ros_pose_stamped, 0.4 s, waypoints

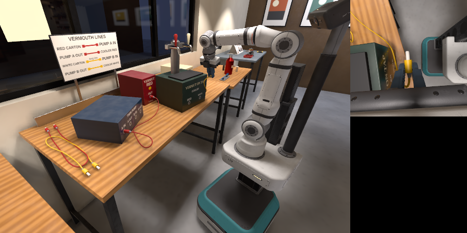R 20 -351 220, -35 -5 -93, -7 100 -3, 14. Base. Camera 866 286 507, -57 -66 -49, -76 65 0
pose: {position: {x: 0.0202, y: -0.3511, z: 0.2195}, orientation: {x: 0.030, y: -0.983, z: 0.020, w: 0.179}}
gripper: {position: 0.0140}
base: {forward: 0.0000, left: 0.0000, turn_left: 0.000}

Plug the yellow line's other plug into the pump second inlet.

pose: {position: {x: 0.1096, y: -0.3569, z: 0.2407}, orientation: {x: 0.256, y: -0.950, z: 0.069, w: 0.164}}
gripper: {position: 0.0005}
